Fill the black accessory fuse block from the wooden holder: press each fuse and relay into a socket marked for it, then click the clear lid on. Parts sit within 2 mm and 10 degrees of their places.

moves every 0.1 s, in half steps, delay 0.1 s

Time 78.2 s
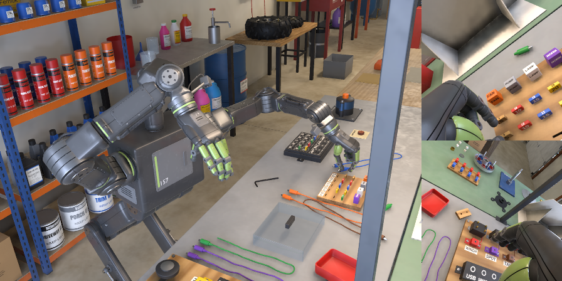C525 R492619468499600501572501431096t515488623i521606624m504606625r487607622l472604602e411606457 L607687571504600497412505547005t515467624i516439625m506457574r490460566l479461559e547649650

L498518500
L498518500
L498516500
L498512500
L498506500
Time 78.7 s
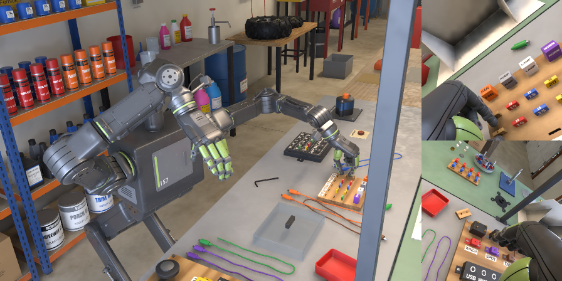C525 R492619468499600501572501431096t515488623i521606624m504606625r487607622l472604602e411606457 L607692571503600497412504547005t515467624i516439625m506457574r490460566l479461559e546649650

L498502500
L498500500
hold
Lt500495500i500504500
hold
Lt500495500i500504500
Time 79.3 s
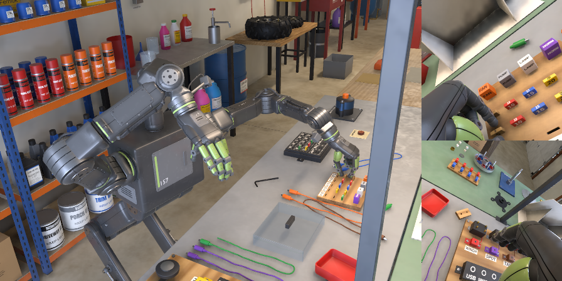C525 R492619468499600501572501431096t515488623i521606624m504606625r487607622l472604602e411606457 L607693571503600497412504547002t515465624i516441625m506457574r490460566l479461559e546649650

Lt500495500i500505500
Lt500496500
Lt500499500
Lt501496498i501504498
Lt501492497i501508497m500500497r500499498l500499498
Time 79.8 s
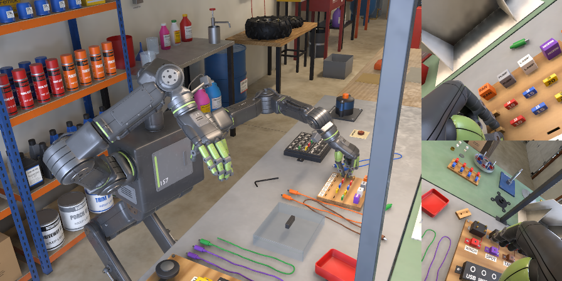C525 R492619468499600501572501431096t515488623i521606624m504606625r487607622l472604602e411606457 L607693571503600497412504547000t515462625i516444626m506457574r490460566l479461559e546649650

Lt501489496i501509496r500500497l501500497
Li502509497m500500497r500500497l501499497
Lm500500497r500500497l501499497
Lt501491497m500500497r500500497
Lm500500497r500500497l500500498
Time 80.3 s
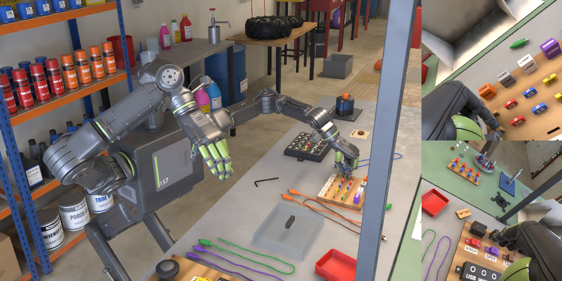C525 R492619468499600501572501431096t515488623i521606624m504606625r487607622l472604602e411606457 L607693571503600497412504547000t515460624i517445625m506456570r490460562l479460555e546649650

Lm500500497r500500497l500500498
L498490500
L496480501m500500497r500499498l500499498
L495462503
L491448512
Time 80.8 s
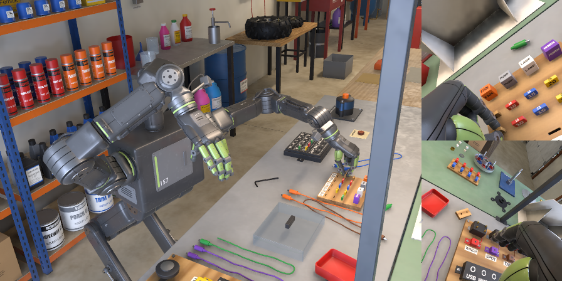C525 R492620468499600501572501431096t515488623i521606624m504606625r487607622l472604602e411606457 L607690571503600497412504547000t515460624i517445625m506456566r490459558l479459552e546649650

L481440537m500499498r500499499l500499499
L471442561
L462456579
L459474587t502491497r499499499e456564539
L458488591
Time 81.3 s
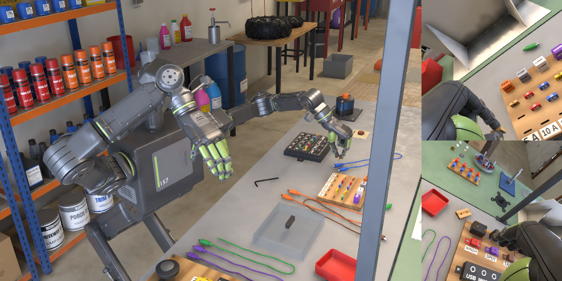C525 R492619468499600501572501431096t515488623i521606624m504606625r487607622l472604602e411606457 L601677585504600497412505546000t515460624i517445625m507455563r490458557l478458551e538661658

L458494591
L458496591
L458500591
L457504593
L458506591e448552512
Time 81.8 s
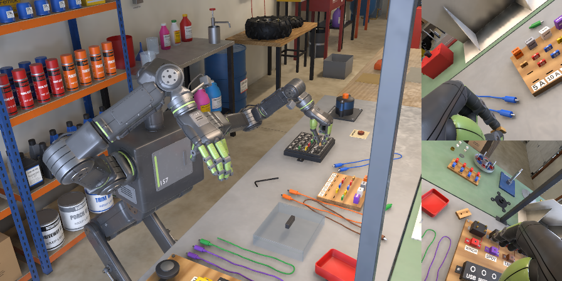C525 R492619468499600501572501431096t515488623i521606624m504606625r487607622l472604602e411606457 L590676610504600497411505546000t515461624i517445625m507455563r490458556l478458551e525679663

L460512589e446546512
L463522586
L471534563
L481540537
L492532515
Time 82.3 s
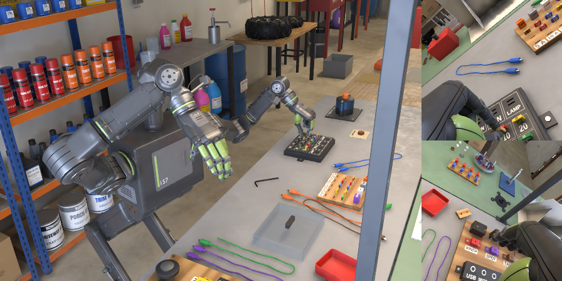C525 R492619468500600501572501431096t515488623i521606624m504606625r487607622l472604602e411606457 L581682631504600497411505546000t515461624i517445625m507455563r490458556l478458551e512691664

L499520504500500500500
L500508498
hold
hold
hold
hold
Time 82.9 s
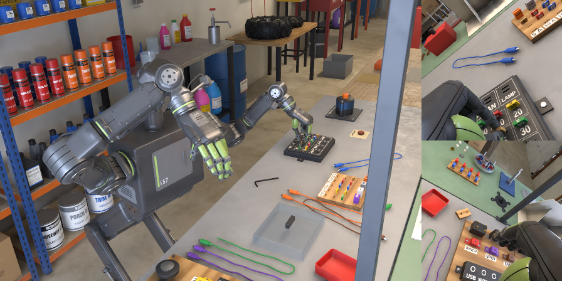C525 R492619468500600501572501431096t515488623i521606624m504606625r487607622l472604602e411606457 L581686632504600497411505546000t515461624i517445625m507455563r490458556l478458551e510693664

hold
L501498496
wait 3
L498500500499494494500
L498500501498490489500
L498500501498492493500
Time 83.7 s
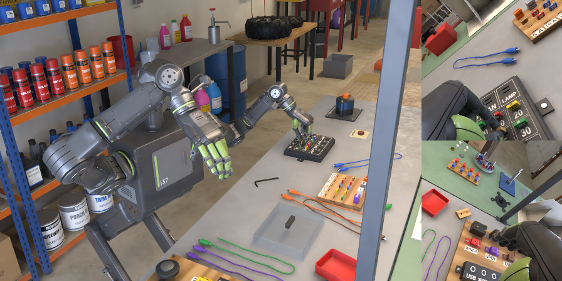C525 R492619468499600501572501431096t515488623i521606624m504606625r487607622l472604602e411606457 L581686632507600497410508544000t515461624i517445625m507455563r490458556l478458551e509694663

L498502500
L500506498
L500506498
L499504498
hold
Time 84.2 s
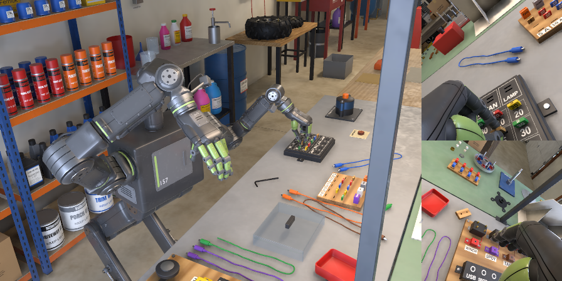C525 R492619468500600501572501431096t515488623i521606624m504606625r487607622l472604602e411606457 L581687632509600496410510541000t515460624i517445625m507455563r490458556l478458551e508695663

hold
L500506500503500505500t503488496i501513495r500499500
L498508501506500510500t504478490i503523489m500500501r500500501l500500501
L498510501505500512500t505468484i506532482
L498512500504500511500r500499500
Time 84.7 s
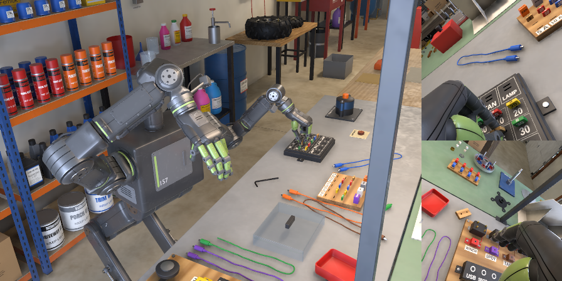C525 R492619468500600501572501431096t515488623i521606624m504606625r487607622l472604602e411606457 L581688633506600498409506542000t516459624i517445625m507455564r490458557l478458552e509694664

L498516501i506532481m500500499r500499499l501500499
L498518501
L498522501501500504500t506470484
L497524503
Lt505469484
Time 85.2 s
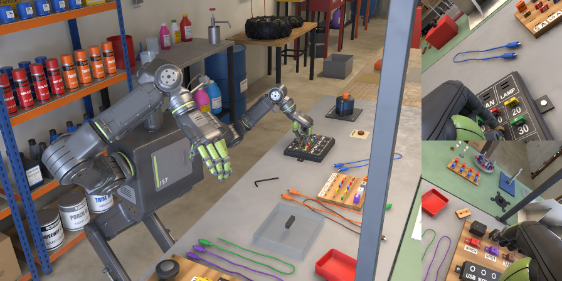C525 R492619468500600501572501431096t515488623i521606624m504606625r487607622l472604602e411606457 L581689632503600499409503542000t515459624i516446625m507455563r490457556l478458551e509693664

hold
hold
hold
L500512502500500500500t502484493i503517492
L500506498500500498500t501500500i500501500
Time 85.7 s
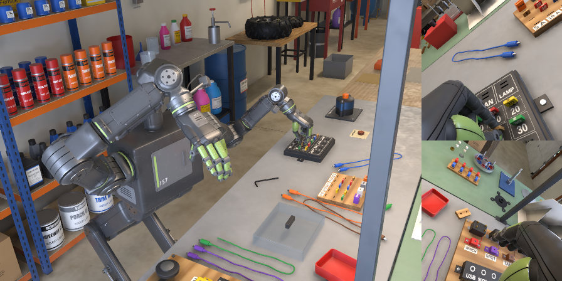C525 R492619468500600501572501431096t515488623i521606624m504606625r487607622l472604602e411606457 L581689632503600498409503542000t515459623i516445625m507455563r490457556l478458551e509694664

L500502498500500498500t500502500i500498500
L500498498t500504500i499496500
Lt500504500i500496500
L500494498
L499488498t500503500i500499500m500500501r500500501l500500501
